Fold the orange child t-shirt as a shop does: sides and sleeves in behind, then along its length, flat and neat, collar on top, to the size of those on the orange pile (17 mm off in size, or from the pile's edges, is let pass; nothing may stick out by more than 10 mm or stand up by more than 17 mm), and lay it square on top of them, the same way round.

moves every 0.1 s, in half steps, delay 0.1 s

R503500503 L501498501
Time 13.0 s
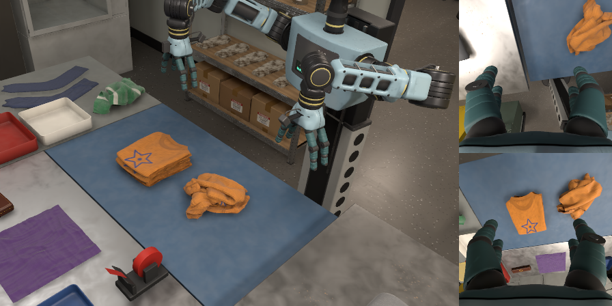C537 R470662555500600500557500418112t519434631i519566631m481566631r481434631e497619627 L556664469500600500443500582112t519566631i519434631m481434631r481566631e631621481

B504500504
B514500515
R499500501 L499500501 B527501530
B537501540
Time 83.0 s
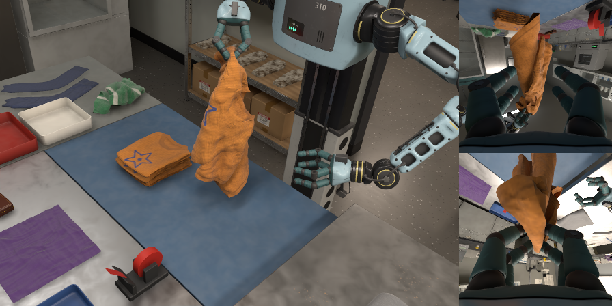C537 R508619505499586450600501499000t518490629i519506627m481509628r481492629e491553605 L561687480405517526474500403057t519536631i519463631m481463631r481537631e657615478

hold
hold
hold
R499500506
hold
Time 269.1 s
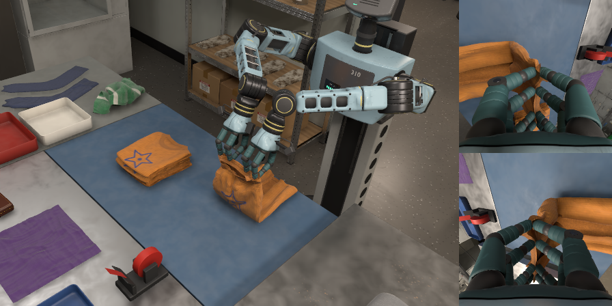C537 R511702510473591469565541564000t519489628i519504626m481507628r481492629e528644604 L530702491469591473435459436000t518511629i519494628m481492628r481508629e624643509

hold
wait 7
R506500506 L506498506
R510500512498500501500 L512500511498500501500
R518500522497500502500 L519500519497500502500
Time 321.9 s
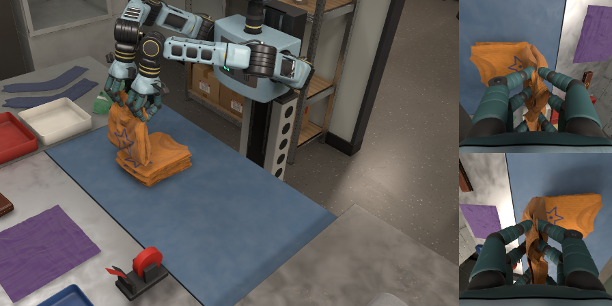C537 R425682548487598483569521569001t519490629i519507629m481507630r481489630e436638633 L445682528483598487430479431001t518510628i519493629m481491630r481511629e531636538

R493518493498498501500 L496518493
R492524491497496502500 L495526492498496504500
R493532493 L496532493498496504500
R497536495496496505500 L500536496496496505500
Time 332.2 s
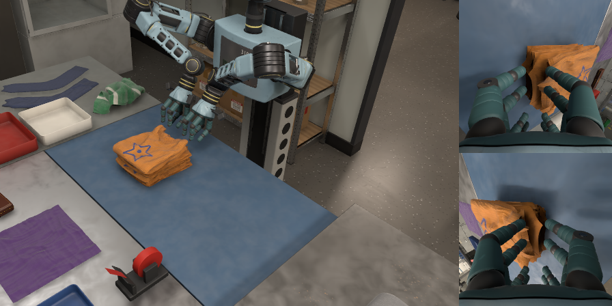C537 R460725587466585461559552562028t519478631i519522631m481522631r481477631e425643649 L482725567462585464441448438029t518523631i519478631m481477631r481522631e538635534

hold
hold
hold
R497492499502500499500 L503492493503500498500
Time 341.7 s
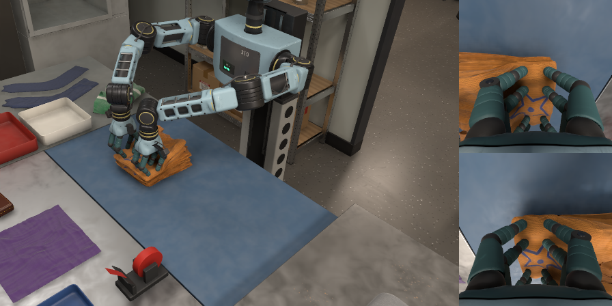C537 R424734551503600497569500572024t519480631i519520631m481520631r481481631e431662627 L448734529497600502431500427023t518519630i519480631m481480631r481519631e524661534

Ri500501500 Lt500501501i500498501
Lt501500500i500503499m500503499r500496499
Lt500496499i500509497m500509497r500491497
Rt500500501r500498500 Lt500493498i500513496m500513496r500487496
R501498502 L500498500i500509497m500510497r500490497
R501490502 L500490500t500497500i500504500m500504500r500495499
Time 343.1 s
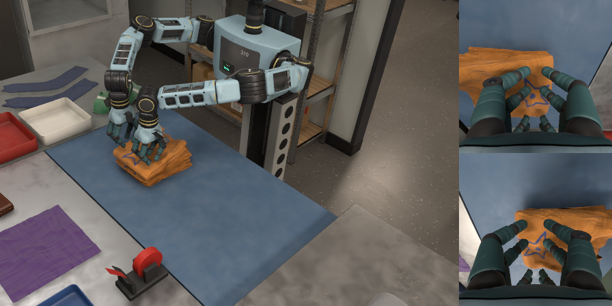C537 R425722552504600497569500572024t518480631i519520631m481520631r481480631e431657629 L448722529496600503431500427018t518518631i519483631m481484631r481516631e526656534

R518452532 L531454519500500500500
R522456538 L538456523
R525460543 L542460525
R526466545e488472541 L542464525
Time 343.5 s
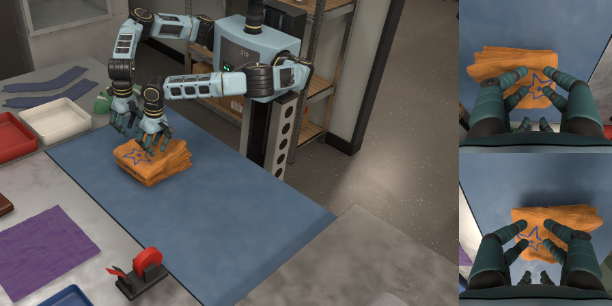C537 R427714557503600496569500572023t518480631i519520631m481520631r481480631e429652634 L453714532496600503432500427022t518519631i519481631m481481631r481520631e531649532

R523472540e491476534 L536472523
R518480532 L531480519
R511488521 L520488513
hold
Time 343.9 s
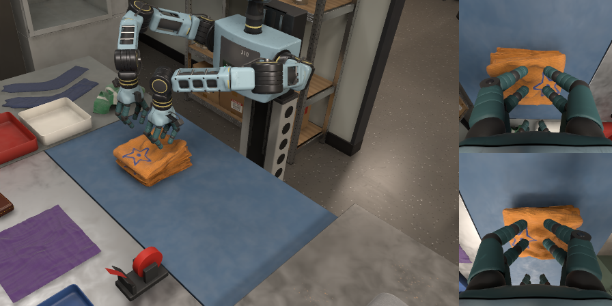C537 R431710563503600496569500572023t518480631i519520631m481520631r481480631e427647641 L459710536496600503431500427023t518519631i519481631m481481631r481520631e537645530

R503498505
hold
hold
R506504501 L503504505
R510512501 L501512509
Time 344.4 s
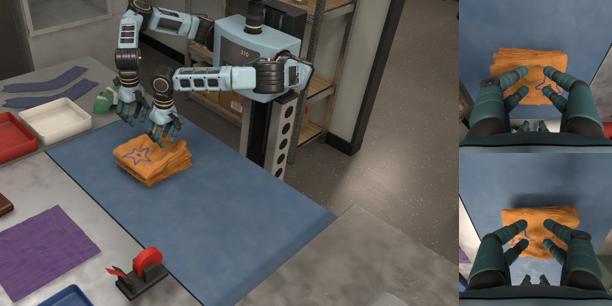C537 R431709564504600497569500572023t518480631i519520631m481520631r481480631e427647642 L459709536496600504431500427023t518519631i519481631m481481631r481520631e538645529

R516520499 L501522516
R521528499 L498528520499500498500
R523536499 L501536523
R523542499501500502500 L501542523
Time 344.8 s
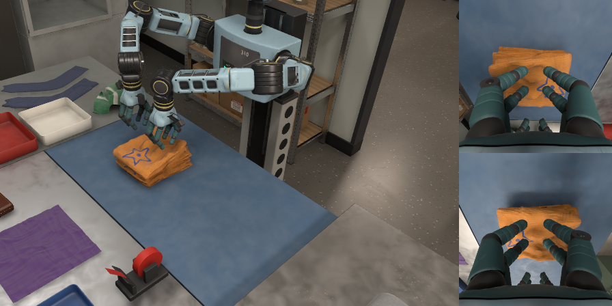C537 R433713563504600497569500572023t518480631i519520631m481520631r481480631e427648641 L459713538497600503431500427023t518519631i519481631m481481631r481520631e537645529

R522548501 L501548521497500499500
R516550499 L501550513
R510550501 L501550509
R506550501 L502550503
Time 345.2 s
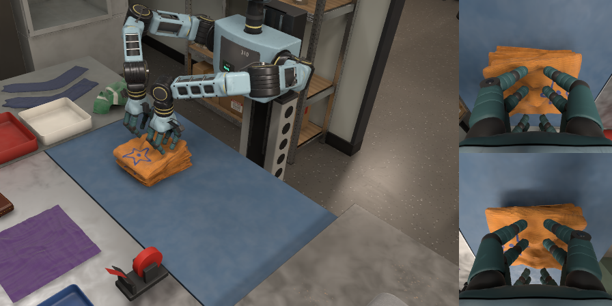C537 R436721563503600498569500572023t518480631i519520631m481520631r481480631e427650639 L459721541497600502432500427023t518519631i519481631m481481631r481520631e535648530

R503548501 L502548503
R501542502 L503544501
R501536502 L501536502
R501530502 L503528501
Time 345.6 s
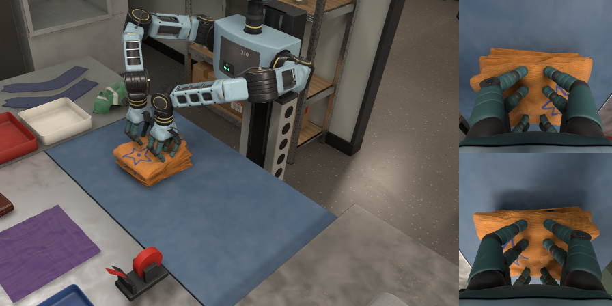C537 R437729563503600498569500572023t518480631i519520631m481520631r481480631e426654638 L459729541497600502431500427023t518519631i519481631m481481631r481520631e534652529

R501524502 L502524503
R501520502 L503520501
R503514501 L501516502
R501510502t501500500 L502510499m500499500
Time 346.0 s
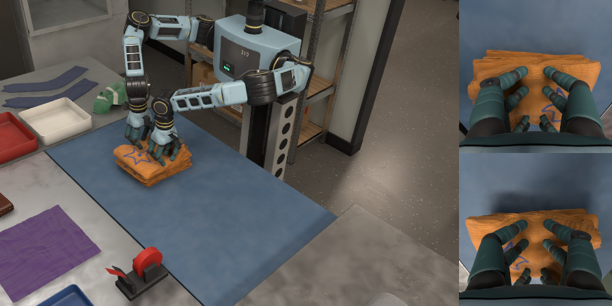C537 R437733563503600498569500572023t518480631i519520631m481520631r481480631e426656637 L459733542497600502432500427022t518519631i519481631m481481631r481519631e533654529

R501508502 L501508502m500499501
Li500499501m500498501
Lr500501501
L502502499
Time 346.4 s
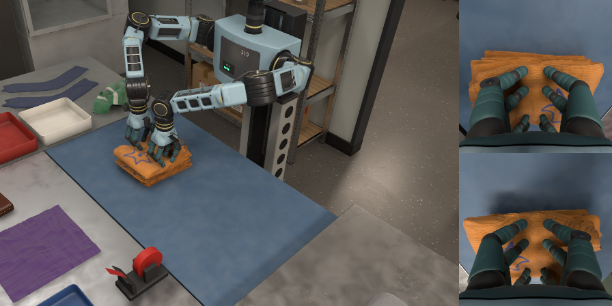C537 R437734563503600497569500572023t519480631i519520631m481520631r481481631e426657637 L459734542497600502432500427022t518519631i519481631m481481631r481519631e533654529

Li500499500
hold
Rr500499500 Lt500501500
Li500498500
Rt499500500 Lr500502500
hold
Li500499500
hold
Lm500498500
hold
Li500500501
Lm500498501
Rt501500500i500500499
Rt501500499 Lt500500501
Li500500499
Ri500501500 Lm500499500
Li500501499r500501501
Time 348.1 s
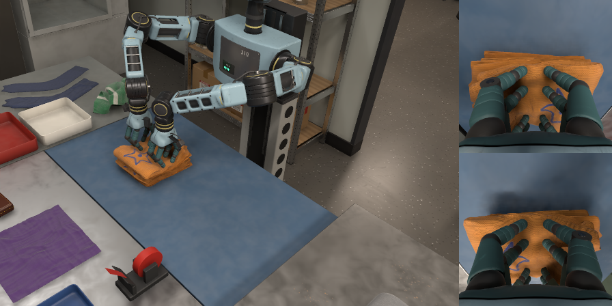C537 R437734563503600497569500572023t519481630i519520630m481520631r481480631e426657637 L459734541497600502432500427023t518520632i519480631m481480631r481520631e533654529

Ri500499500m500497499r500502499
R503502501t500504499i500493498m500491497r500508497 L501504502m500499500
R503504501t500508498i500487496m500486495r500514495 Lt500500499
Rt500509497i500486495m500485495r500515495 L501504502
Rt500506498i500491497m500491497r500509497 L501500502m500499500
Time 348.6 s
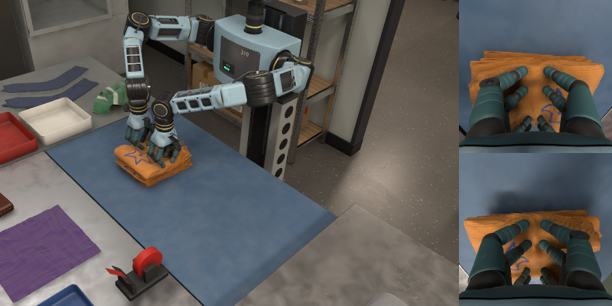C537 R437735563503600497569500572011t519485629i519512628m481511628r481488628e426657637 L459735541497600502431500427022t518519631i519481631m481480631r481520631e532655529

R501492502t500501500i500498500m500498500r500503500 L503492501i500500501
R501480502t500498502i500503502m500500501r500501501 L503480501
R501468502i500505503m500502502r500499502 L503468501i500499501
R501460502t500498502i500505503m500502502 L501460502m500500501r500501500
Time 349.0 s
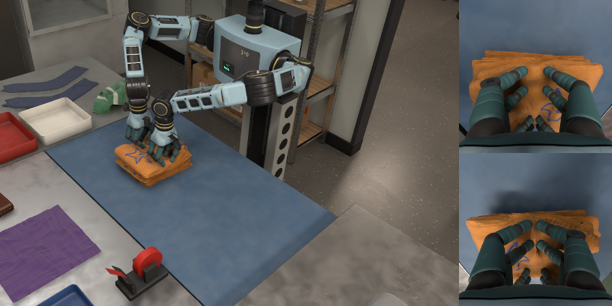C537 R437733563503600497569500572005t519487629i519508628m481509628r481490629e426656637 L459733541497600502432500427022t518519631i519481631m481480631r481520632e533654529

R501452502r500499501 L501454502m500501500
R501448502m500501501r500499501 L501450502i500503499r500497499
R502450503t500498501i500503501m500503501r500497501e505474504 L504450502i500501499r500499499
R503452508t500497501i500505501m500505501r500495501 L508452502i500503499m500502499r500497499
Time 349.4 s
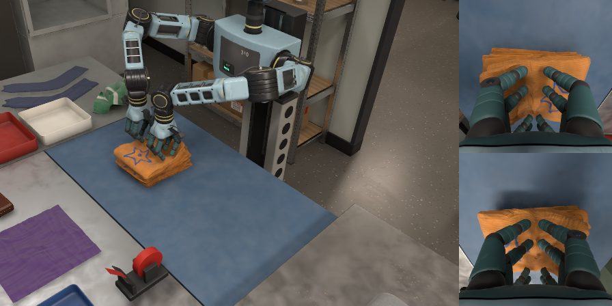C537 R436725563503600497569500572010t519486630i519512630m481511630r481489630e426653639 L459726542497600502431500427022t518519631i519481631m481480631r481519631e534651529

R505456516501500502500t500496501i500505501m500507501r500494501 L515456505t500496499i500507498m500507498r500493498
R504458526t500498500m500504501 L523458507t500499500i500500501m500501500r500499500
R505460535 L532460510t500494498i500510497m500510497r500490497
R506464543t500501500i500500501r500499500 L540464510t500501501i500499501m500498501r500502501e532472494
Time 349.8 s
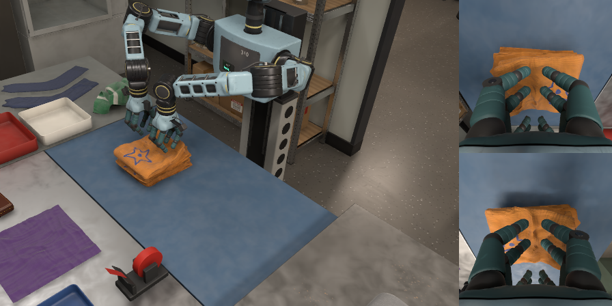C537 R437718566502600497569500572018t519482631i519517631m481517631r481483631e426649641 L461718542497600502432499427017t518517630i519485631m481484630r481516630e537647529

R507468548i500499500 L542468511t500496499i500507498m500507498r500493498
R507474548i500498499m500497499r500503499 L542474511t500503501i500496501m500497501r500503501
R504480540i500499500m500499500r500501500 L535480511t500498499i500502499m500503499r500497499
R503486531 L529486508t500501501i500495501m500496501r500504501
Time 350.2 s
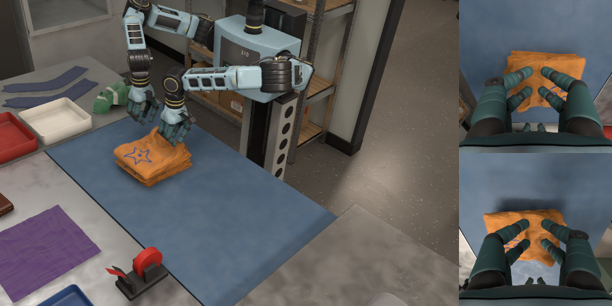C537 R438713573502600497569501572016t519483631i519516631m481516631r481484631e424646648 L468713544497600502432499427012t518516630i519488630m481487630r481512630e543643527

Lm500497501r500503501
hold
Li500498501r500502501
hold
hold
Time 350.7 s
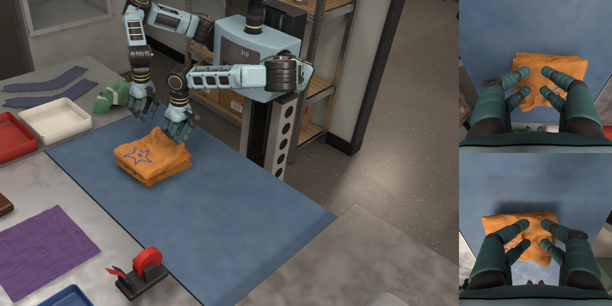C537 R438712576502600498569500572017t519483631i519516631m481516631r481484631e424645652 L471712544497600502432500427016t518516631i519484631m481484630r481515631e546642527

R502500496501500497500t500499500i500501500m500501500r500499500 L497500502502500499500t500501500i500499500m500499500r500502500
R502500489t500497500i500504500m500504500r500497500 L491500501503498498500t500503500i500497500m500496500r500504500
R502500480503502493500 L481500500508496497500
R500502474504502491500t500496500i500505500m500505500r500495500 L474502500511494498500t500506500i500494500m500494500r500506500
R501504468504504488500t500496500i500504500m500504500r500495500 L468504499512492497500
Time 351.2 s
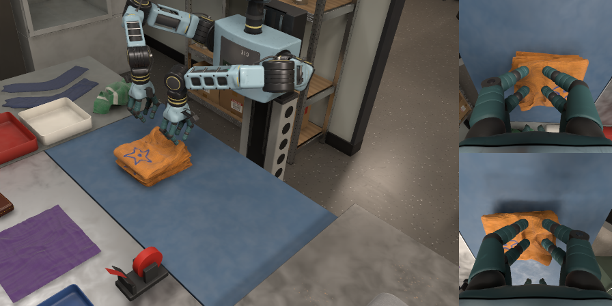C537 R438712574504600498569498572021t519481631i519519631m481519632r481482631e424646650 L469712544498600504432502427021t518519631i519482631m481481631r481518631e544642527

R502508466506504487500t500495500i500505500m500505500r500495500 L467508497514492496500t500506500i500494500m500494500r500506500
R502510466506504487500t500495500i500505500m500505500r500495500 L468510499514492496500t500504500i500495500m500495500r500505500
R503512467505504485500t500496500i500505500m500505500r500495500 L469514500514492496500t500505500i500494500m500494500r500506500
R503514472505504485500t500495500i500505500m500505500r500494500 L475514502514492496500t500505500i500495500m500495500r500505500
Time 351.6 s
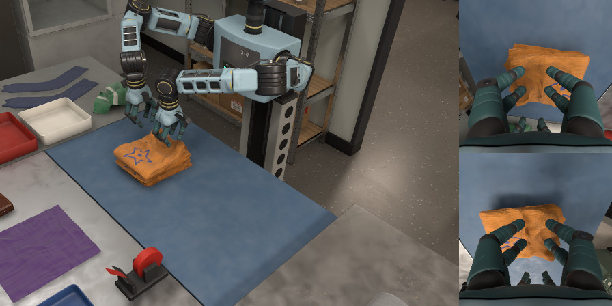C537 R438713569512599502570491571032t519476631i519524631m481524632r481477631e425648644 L464713544500599512436509424033t518525631i519476631m481476631r481524631e539646528

R504518476506502487500t500496500i500505500m500505500 L479516501512492497500t500505500i500494500m500494500r500506500
R504522481t500494500i500506500m500506500r500494500 L482520502508496497500t500505500i500495500m500495500r500505500
R505526485502498496500 L487526501504502500500t500505500i500494500m500494500r500506500
R506530487499496498500t500494500i500507500m500507500r500493500 L489532505502506499500t500505500i500494500m500494500r500506500
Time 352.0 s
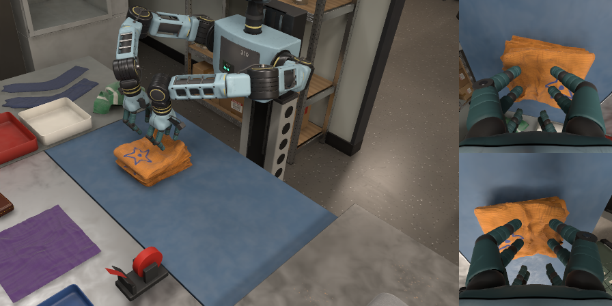C537 R438716564519598505570483569042t519471631i519529631m481529632r481471631e427652638 L459716544502598519439517422045t518531631i519470631m481470631r481530631e534650529

R505536490r500495500 L490536504500508500500t500505500i500494500m500494500r500506500
R504538491500496500500t500494500i500507500m500507500r500493500 L493540504500508500500t500505500i500495500m500495500r500505500
R503540493500496500500 L497540502500508500500i500496500r500504500
R502538496 L499540503
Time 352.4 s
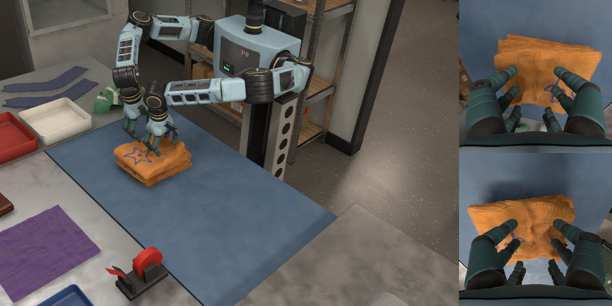C537 R439722562520598506569482570055t519465631i519536632m481536632r481465631e428655635 L457722545504598520436518425057t518536631i519464631m481464631r481536631e531654530

R503538501 L501538502
R502536503 L501534502
R502532503 L501530502
R501526502 L501524502
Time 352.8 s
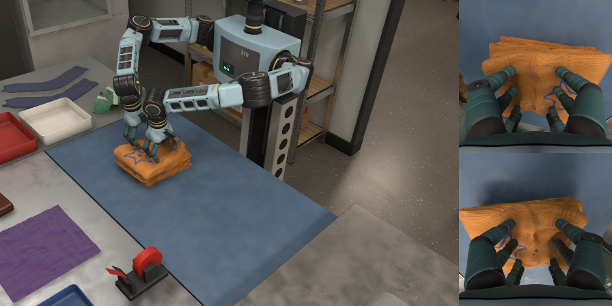C537 R439728561520598506568482571061t519462631i519539631m481539632r481461631e428658633 L457729545504598520434518427061t518538631i519461631m481462631r481539631e529657531

R503518501 L503518501
L503512501
hold
R501502502
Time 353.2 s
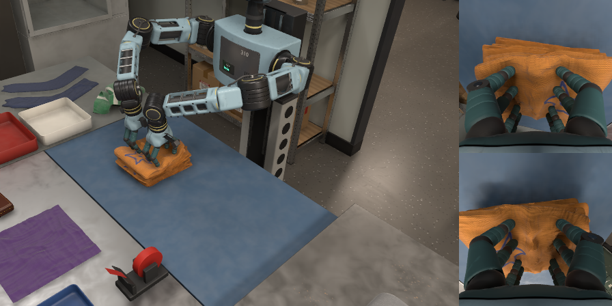C537 R439732561520598506568482571061t519462631i519539631m481539632r481461631e428660633 L457732545504598520434518427061t518538631i519461631m481462631r481539631e529659531

Lt500501500
Rt499499500
Rt499499499
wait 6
Rt500500501
hold
Rt501500501
Rr500500499
